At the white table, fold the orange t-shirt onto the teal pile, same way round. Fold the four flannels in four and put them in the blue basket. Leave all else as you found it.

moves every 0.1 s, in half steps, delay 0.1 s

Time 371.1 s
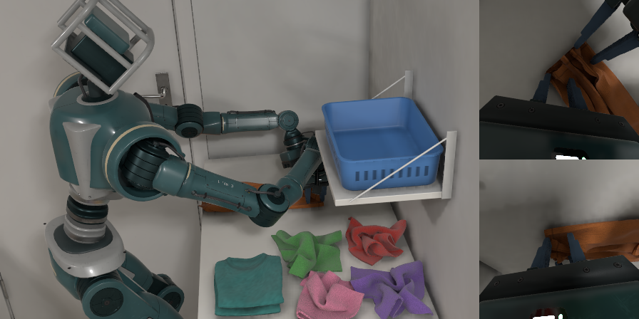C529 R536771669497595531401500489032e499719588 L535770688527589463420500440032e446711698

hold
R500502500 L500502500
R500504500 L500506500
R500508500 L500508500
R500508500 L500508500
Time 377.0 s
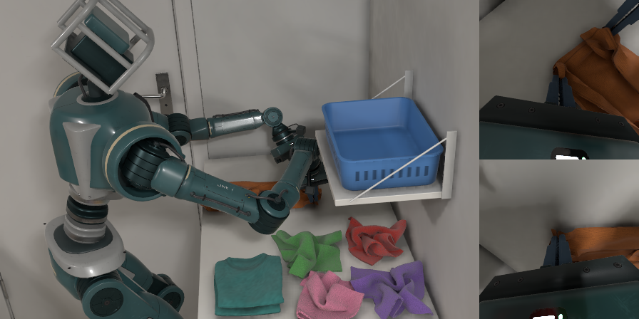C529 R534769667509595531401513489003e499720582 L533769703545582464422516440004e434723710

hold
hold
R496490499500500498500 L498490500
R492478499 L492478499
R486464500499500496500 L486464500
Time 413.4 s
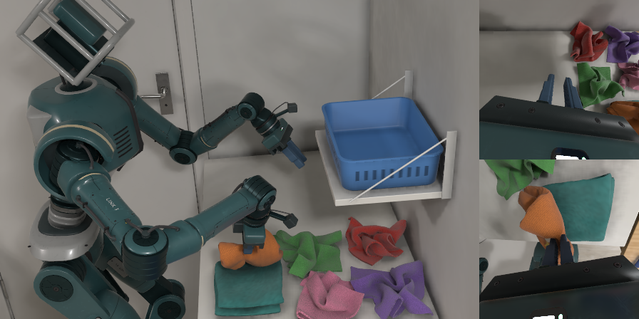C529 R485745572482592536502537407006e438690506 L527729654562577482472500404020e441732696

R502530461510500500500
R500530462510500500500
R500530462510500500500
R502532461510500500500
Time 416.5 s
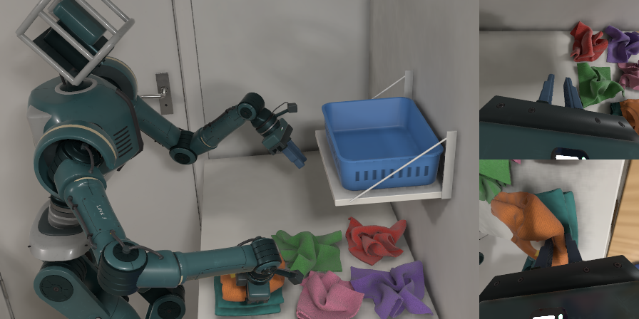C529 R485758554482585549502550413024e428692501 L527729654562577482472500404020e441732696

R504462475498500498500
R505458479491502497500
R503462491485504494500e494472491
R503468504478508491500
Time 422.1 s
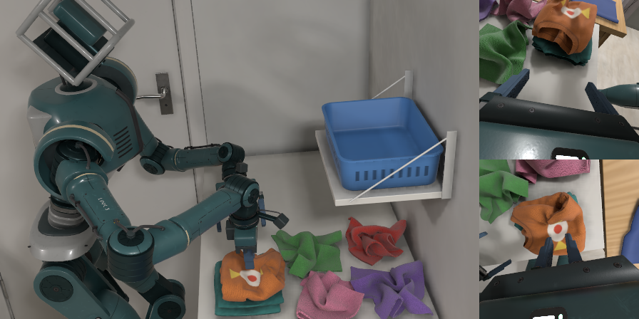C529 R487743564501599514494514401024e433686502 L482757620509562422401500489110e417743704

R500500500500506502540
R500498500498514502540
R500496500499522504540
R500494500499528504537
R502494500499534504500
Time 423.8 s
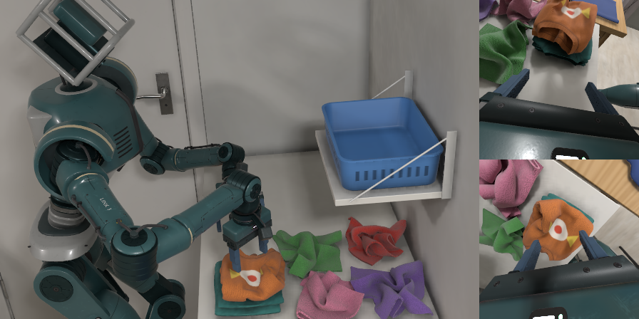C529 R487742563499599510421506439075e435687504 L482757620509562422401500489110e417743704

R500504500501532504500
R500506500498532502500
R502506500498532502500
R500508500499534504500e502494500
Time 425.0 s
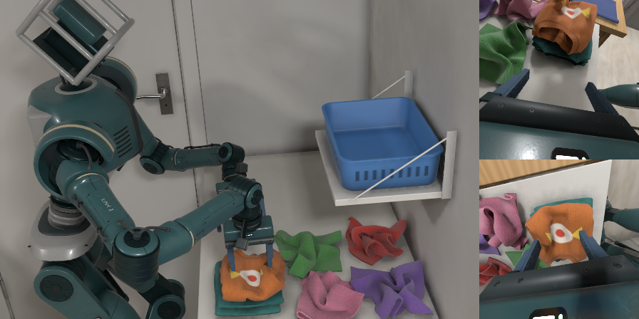C529 R487746563500600509400500494075e435688504 L482757620509562422401500489110e417743704

hold
R500500500500500500466
R496500501
R492502501500502500500
R488508502
R486512502
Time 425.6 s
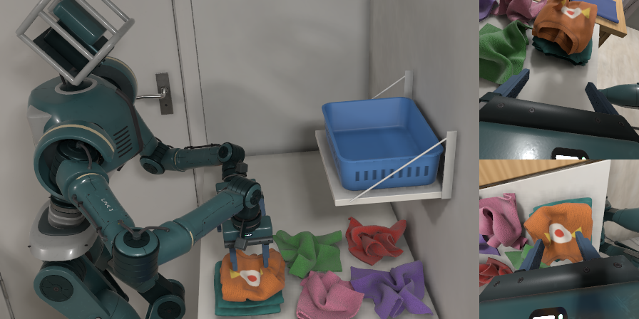C529 R486746563500600509400500495052e435688504 L482757620509562422401500489110e417743704

R488516502
R492518499
R494522499
R496522501
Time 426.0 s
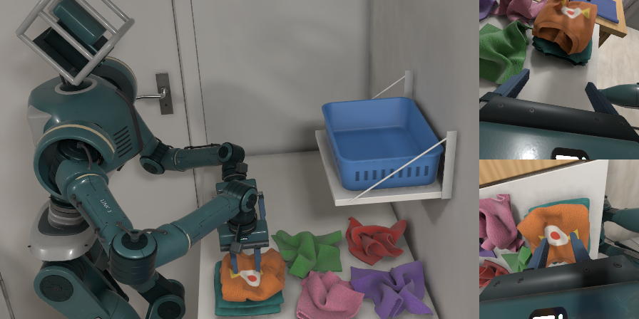C529 R484751564500600509400500495041e434689503 L482757620509562422401500489110e417743704

R498522500
R500520500
R500516500
R502512500
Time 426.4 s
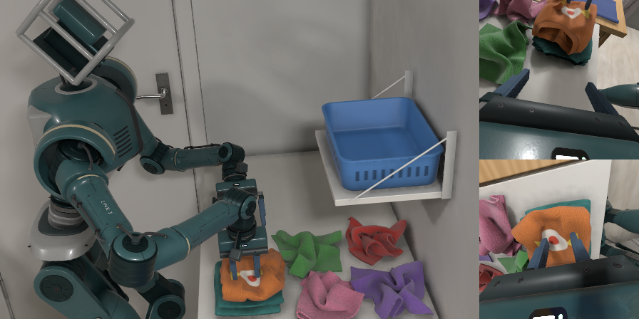C529 R483755564499600509400500495041e433691504 L482757620509562422401500489110e417743704

hold
R500502500
hold
hold
hold
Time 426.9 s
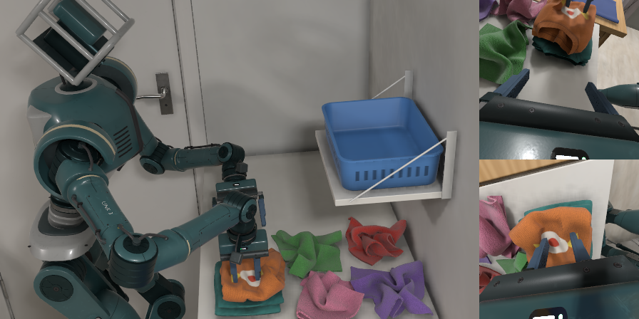C529 R483755564500600509400500495041e433691504 L482757620509562422401500489110e417743704

R504502501500500500540
R506504501500500498540
R508504501500500498540
R508504501500500500540
R508502501500500500540
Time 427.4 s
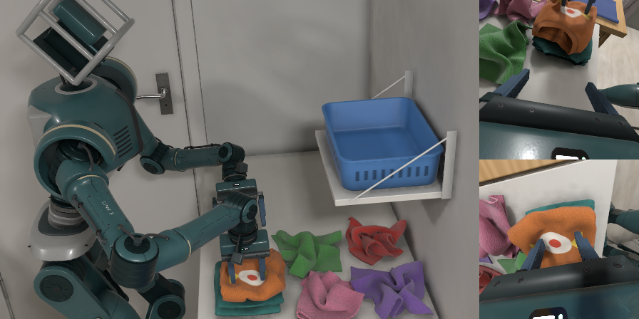C529 R485756564500600509400501494072e434692504 L482757620509562422401500489110e417743704

R508502499500500500534
R508504499
R508504501
R506504501
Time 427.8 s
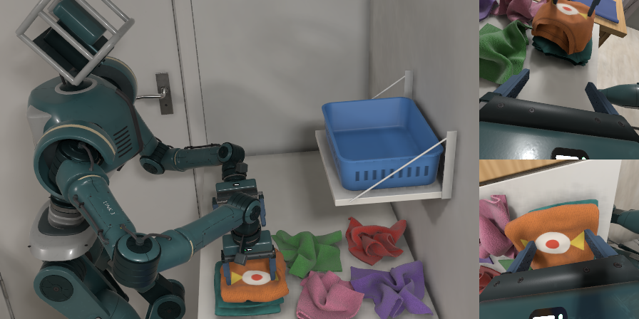C529 R487757564500600509400501494106e435692505 L482757620509562422401500489110e417743704

R506504501
hold
hold
R500500500
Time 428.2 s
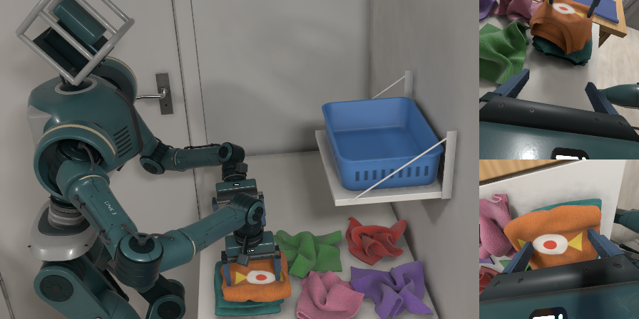C529 R487757564500600509400501494106e436692505 L482757620509562422401500489110e417743704

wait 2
R498504498
R494506499
R492510499498498500500
R494510499
R494512499
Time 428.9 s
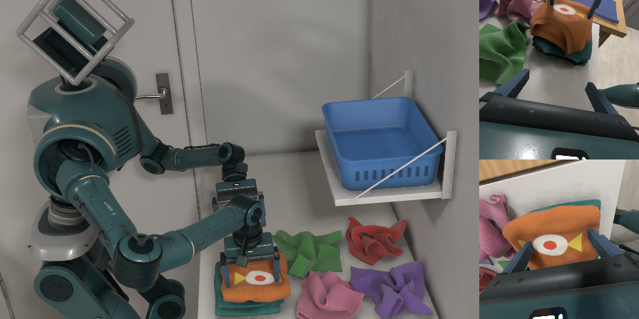C529 R486759564500600508400501494106e435693505 L482757620509562422401500489110e417743704

R494512499
R494512501
R496512501
R498512500
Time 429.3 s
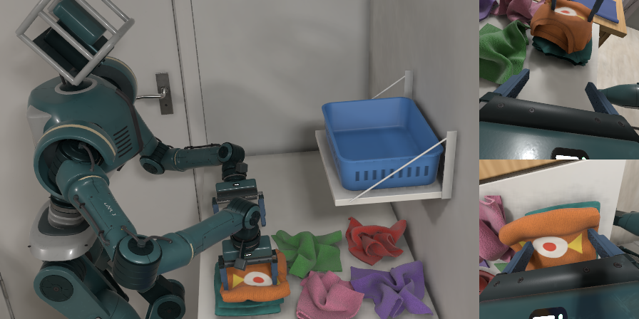C529 R485761564500600508400501494106e435693505 L482757620509562422401500489110e417743704

R498512498
R496510499500500502500
R500500500500500500500
hold
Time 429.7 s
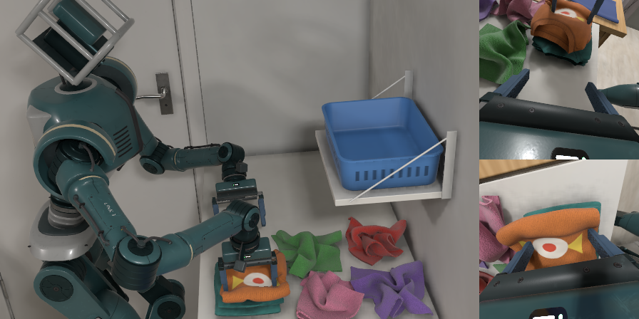C529 R485762564500600508400501494105e435693505 L482757620509562422401500489110e417743704

hold
hold
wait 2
R500492500500500502492
R500480500
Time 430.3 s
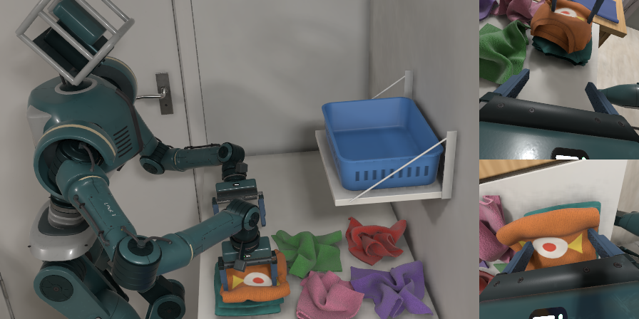C529 R485761564500600508400501494101e435693505 L482757620509562422401500489110e417743704

R500466500500502502500
R500454500
R500448500
R500448498
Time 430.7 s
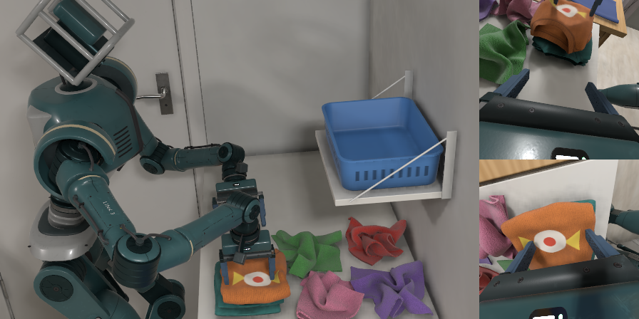C529 R485752564499600508400500494098e435691504 L482757620509562422401500489110e417743704

R500450498
R500450500500500500503
R500458500
R500470500
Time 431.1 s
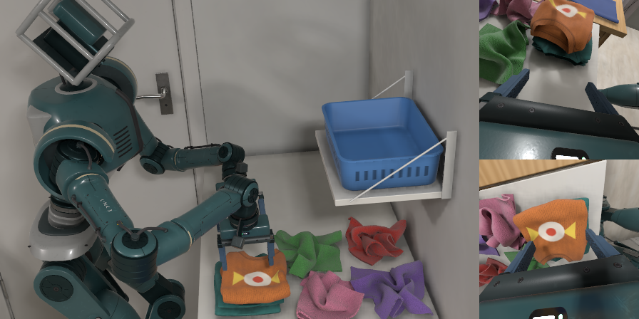C529 R485742563499600508400500495101e435687504 L482757620509562422401500489110e417743704

hold
R500496500
hold
hold
R500500502
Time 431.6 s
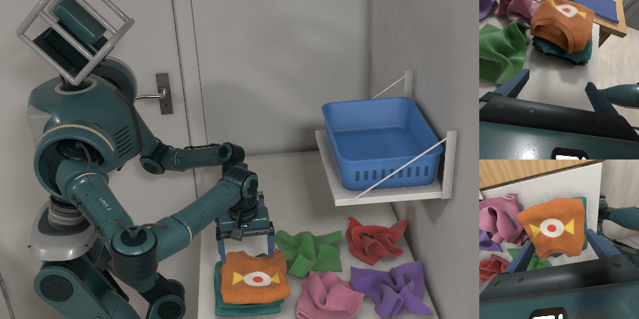C529 R485740563499600508400500495101e435687503 L482757620509562422401500489110e417743704

R499500506504500501500
R499502516508498501500
R496502527514498500500
R496500539520500499500
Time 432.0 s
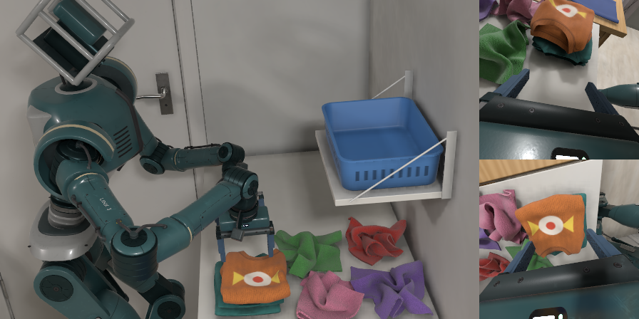C529 R485740568499599516400500494101e435687504 L482757620509562422401500489110e417743704

R496496547526500500500
R495492558532500499500e496502499
R495486568538500498500e493502497
R496478576542504497500e491504495
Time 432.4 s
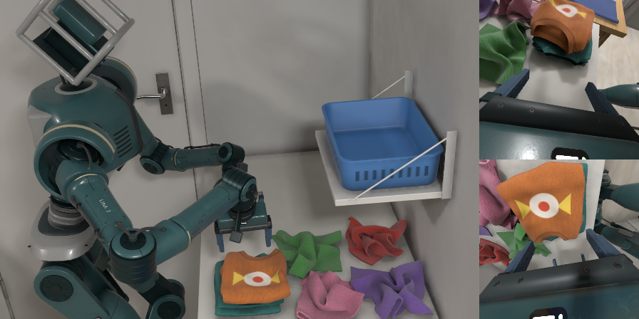C529 R484739578500594535400502494101e434688503 L482757620509562422401500489110e417743704

R497470580546506498500
R499460581553508499500
R504450583557512499500
R509438578559516498500e487512496
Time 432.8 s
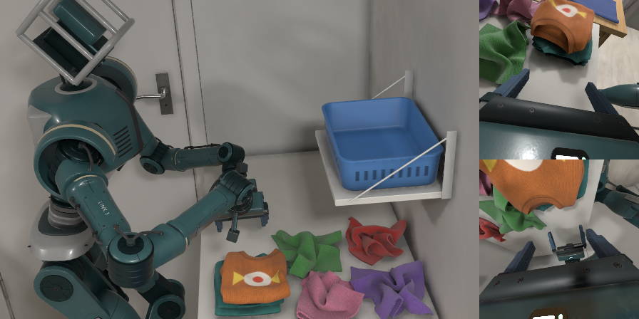C529 R484729597505572569400503503101e432691503 L482757620509562422401500489110e417743704

R514426573561520500500e487510496
R522418561563526502500e485512496
R532412547563532504500e483514495
R543410527563536504500e483512495
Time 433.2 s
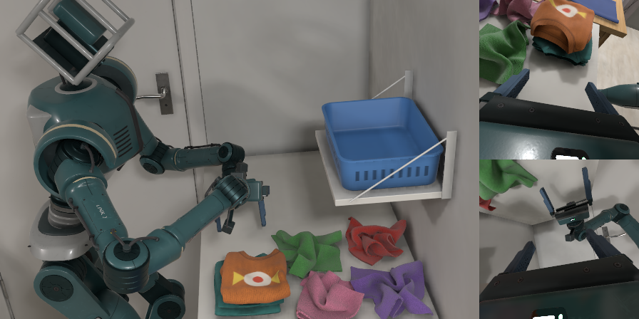C529 R488715608517541590402498520101e429694502 L482757620509562422401500489110e417743704

R551410512562542508500
R560416492561548512500
R566422473562552518500
R572436456561554526500
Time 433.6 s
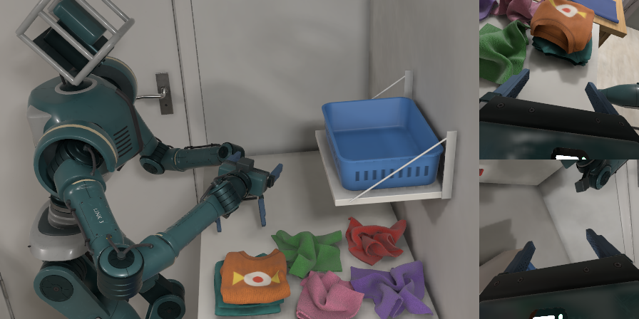C529 R502695606550500586418470548101e426697502 L482757620509562422401500489110e417743704

R573450441563558536500e490516502
R571470429564558546500e490520504
R566494420568556558500e491530510
R556516420574552565500e492536513
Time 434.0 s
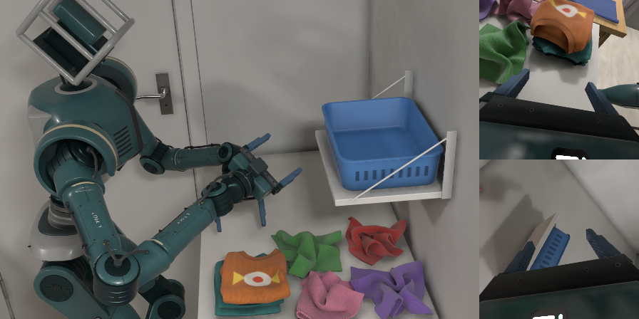C529 R515690594579490560452429552101e424701503 L482757620509562422401500489110e417743704

R543542426579550572500e494538515
R524560437577544574500e495540519
R506576450576540577500e495540519
R488584465571536575500e495540521
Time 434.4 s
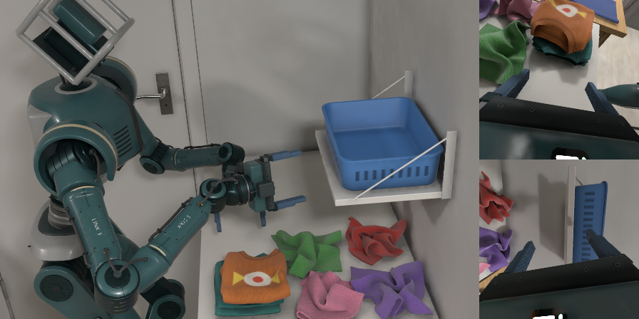C529 R520704579594518529518402502101e422709506 L482757620509562422401500489110e417743704

R472590480567534574500e493538521
R458588493561532573500e491538520
R446582503554528570500e491534522
R439576508547524565500e491532520
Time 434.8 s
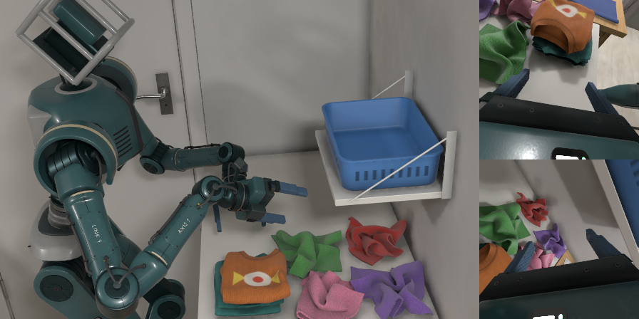C529 R511722578581554525559432456101e421717510 L482757620509562422401500489110e417743704

R433568513541520562500e489528518
R432556515534516557500e490524516
R432544515527514552500e490522516
R434538515522512547500e492520515
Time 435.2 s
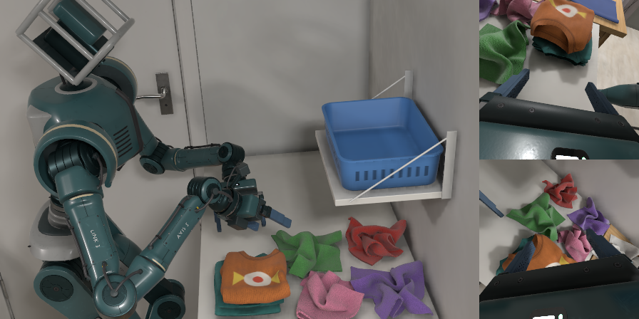C529 R498732580561573530571467438101e418722514 L482757620509562422401500489110e417743704

R439528514519508541500e492516513
R447522513516506536500e493514509
R457514509511504529500e495512509
R465510508508504521500
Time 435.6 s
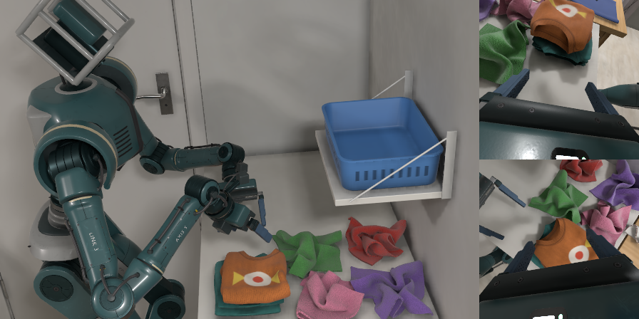C529 R486737583540584537573495432101e416725516 L482757620509562422401500489110e417743704

R477506506504502513500
R488504502503500508500
hold
hold
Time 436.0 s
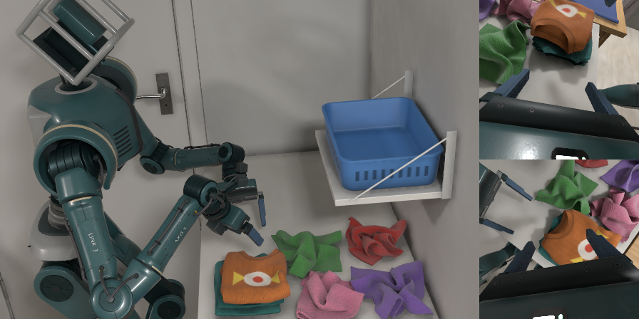C529 R483737584537585539573500431101e416726516 L482757620509562422401500489110e417743704

R500500500
hold
R500498500 L500498500
R500488500e501490504 L500488500e500488500
R500472500e501474504 L500472500e500470500
R500454500e502458502 L500454500e502458500
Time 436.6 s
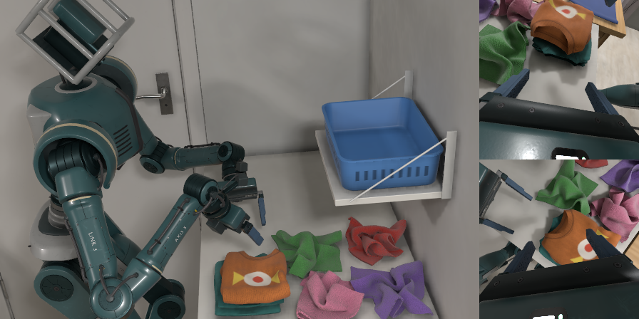C529 R483734584536585539573500431101e416723516 L482754620509562422401500489110e417741704

R500446500e508454501 L500446500e504456501
R500448500e506456501 L500448500e504456501
R500456500e502456500 L500456500e500458500
R500460500e500458500 L500460500e498458498
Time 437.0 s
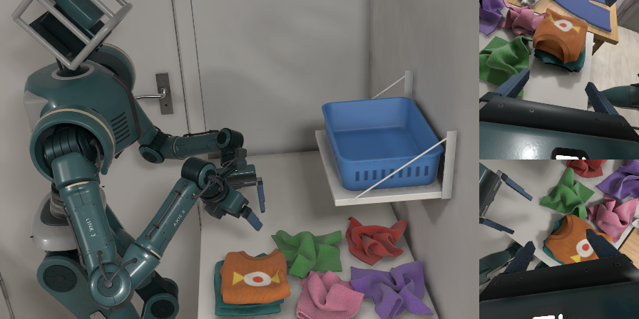C529 R483724584537585539573500431101e417714516 L482744620509562422401500489110e417731704

R500462500e498458500 L500462500e498458498
R500472500e492462501 L500472500e496460499
Re494478501 L500488500e496476501
hold
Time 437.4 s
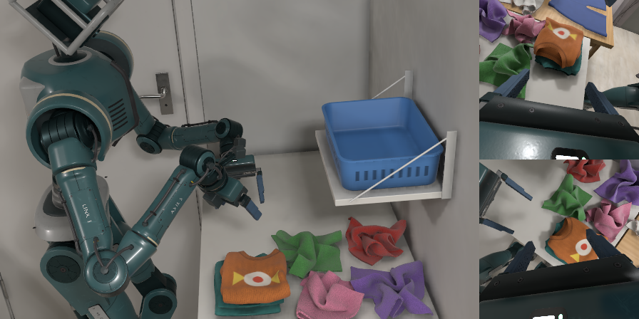C529 R483718584537585539573500431101e416707516 L482738620509562422401500489110e417724704

hold
hold
hold
B502500500
B512500500
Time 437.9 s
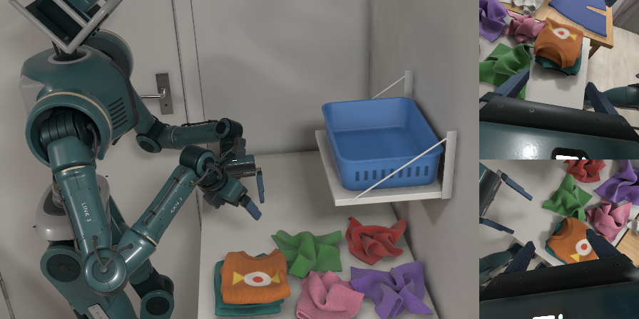C529 R483718584536585539573500431101e416707516 L482738620509562422401500489110e417724704

B527501500
B539502500
B539502500
B528501500
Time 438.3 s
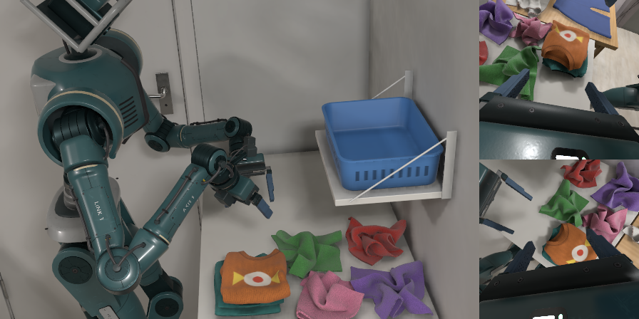C529 R497719584536585538572500431101e429707517 L496738621509562422401500489110e430724705

hold
hold
hold
hold
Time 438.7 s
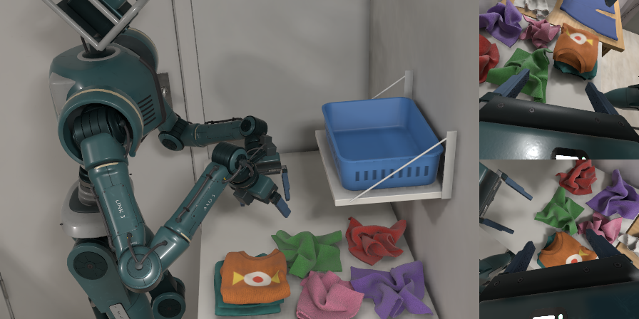C529 R499718584536585539573500431101e432707517 L498738621509562422401500489110e433724705

hold
hold
hold
R509512503500500500460 L510502509504494501460
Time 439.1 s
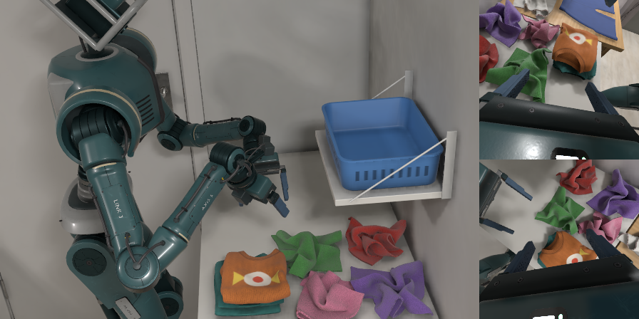C529 R499718585537585539573500431101e432707517 L498738621509562422401500489110e433724705

R521528507500500500460 L523502516509486503460
R534544511498500500460 L538506524513478504460
R545554513498500500460 L549510526515472504460
R549560512498500500460 L557514523517470505460
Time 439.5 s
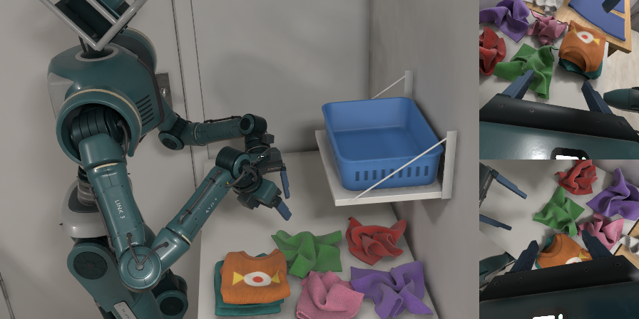C529 R505725586536585538573500431076e434710521 L504739625516567428403499478085e435723705

R551562512500500502461 L560516518519470505460
R551558512 L561518514519470505461
R555558511498502500500 L565520512517468505500
R553558512496500501500 L567526503517468507500
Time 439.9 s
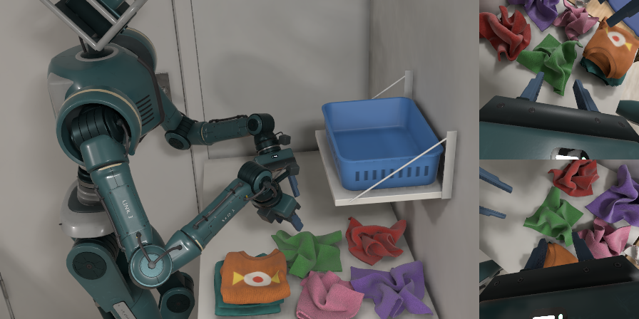C529 R515738589535586538573501431040e438713527 L516742629527576442410499457049e442722700

R555558511496500503500 L572534494516470510500
R556554509497500505500 L575542486516470510500
R556554509495502505500 L576550481514470510500
R556556509494500503500 L572552480514472510500
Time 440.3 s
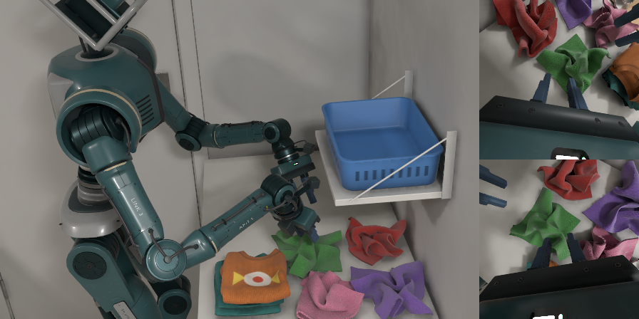C529 R527749591533588535573501431032e446714535 L531750627533584457421499438033e452718689

R557558511496500503500 L566550481511476508500
R546552509 L550540486507486503500
R534540507 L531528491
R517522503 L516514497
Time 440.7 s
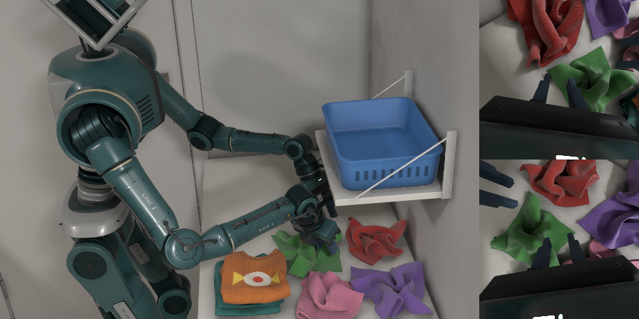C529 R537761593531589533573500431032e453714543 L544760624534588468431500428033e460712679

R507506503 L506504497500500500500
R500500500498500500500
hold
hold
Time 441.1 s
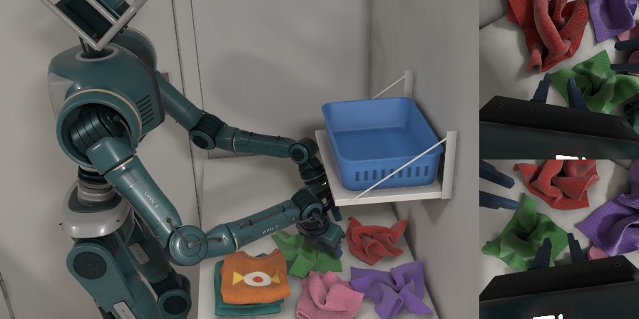C529 R539763593531589533573500431032e453713544 L545761623534588468431500428033e461711678

R500504500 L498506502
R500508500 L498514500
R500516500 L498522500
R500520500 L498526498
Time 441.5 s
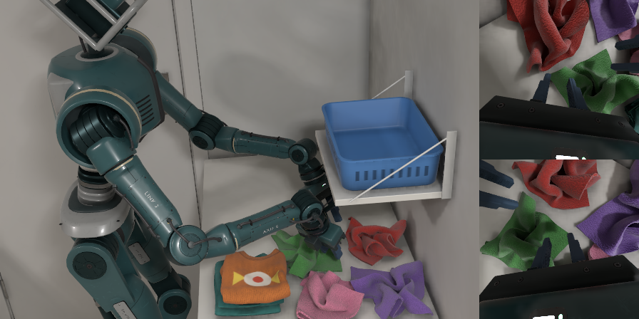C529 R539764593531589533573500431032e453714544 L545763623534588468431500428033e460712678

R500522500502502500500 L498530498
R498522500 L497530496
R498518500 L497524496
R500514500 L498516498
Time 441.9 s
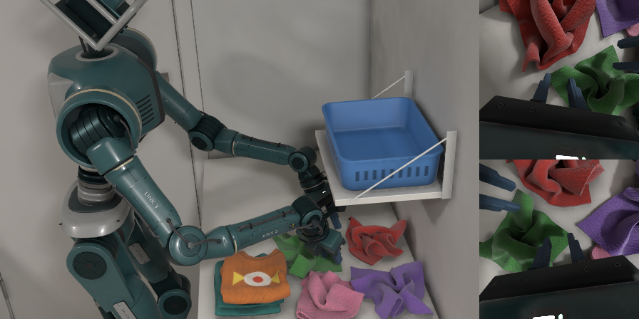C529 R538768593531589533572500431032e453715545 L544768623534588468431500428033e460712677

R500508498
hold
L500502500
hold
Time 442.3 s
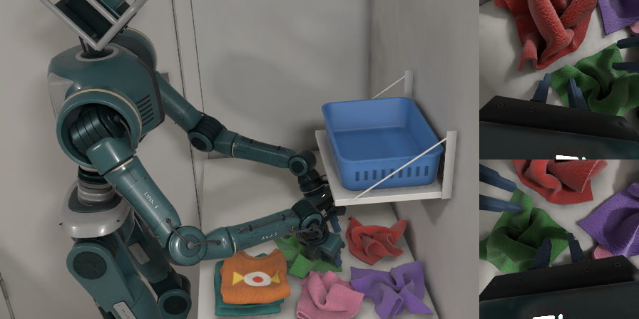C529 R538770593531589533572500431032e452715546 L544770623534588467431500428032e460712677

hold
R502502500 L500504500
R502506500 L500506500
R500508502 L500508500
R500508500 L500510502
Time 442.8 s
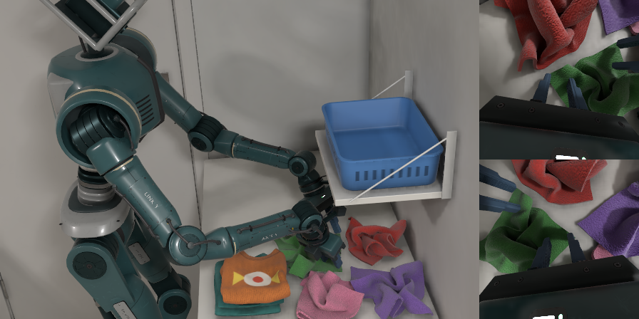C529 R539770593532589533572500431032e453715546 L544770623534588467431500428032e460712676

R500508500
R500508500 L498510502502500500497
R500508500 L498510502502500500509
R500508500
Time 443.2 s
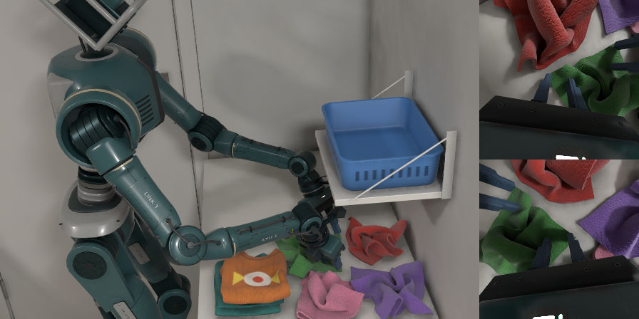C529 R538772593532589533572500431032e452715546 L544770623534588467431500428032e460712676

R500506500
hold
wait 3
R500506500500500500497 L498510502502500500497
hold
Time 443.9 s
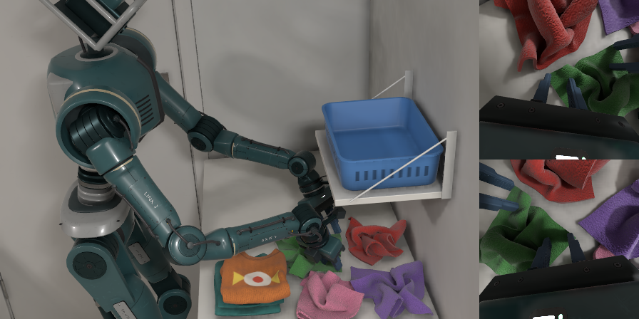C529 R538772593532589533572500431030e452715546 L544770623535588467431500428030e460712677

R500508500500500500497 L500510502502500502497
hold
R500508500498500502497 L501512504502498500497
hold
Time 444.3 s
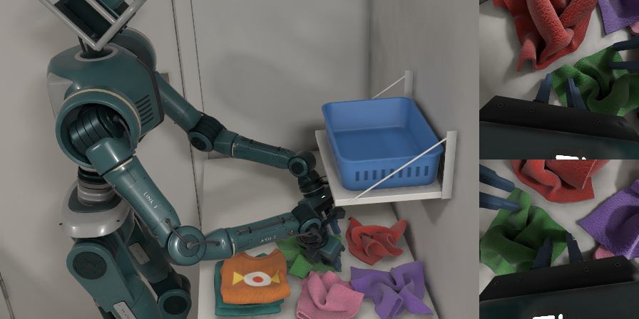C529 R539772593532589533572500431025e452715546 L544770623534588467431500428024e460712676

R500508500500500502497 L499510504502500500497
L501510504502500502500
R500510500500500500497 L501512504502500502497
hold
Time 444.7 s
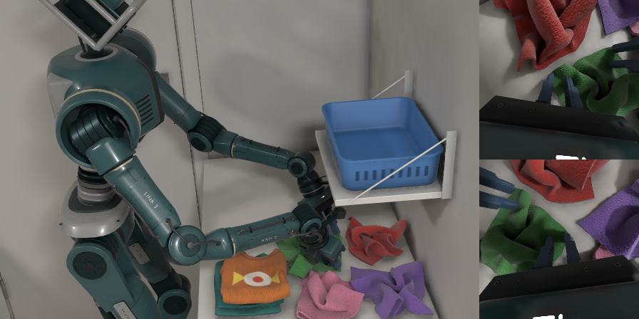C529 R539772593532589533572500430019e452715546 L544770622534588467431500428019e460712676

R498508500498500502497 L501510504502500500497
hold
R498510500500500502497 L501512504502500502497
hold
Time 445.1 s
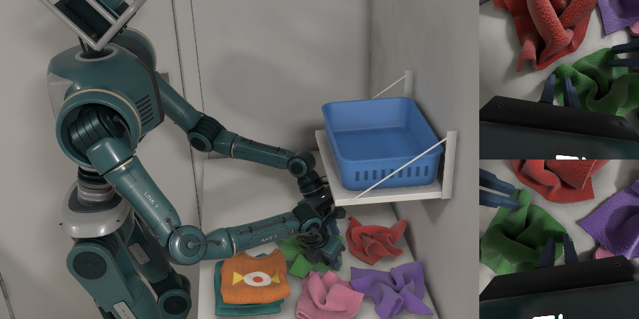C529 R539772593532589533572500430014e452715547 L544770622534588467431500428014e460712676

R500508498500500500497 L499512504502500502497
hold
R500510498498500502497 L499512506502498500497
hold
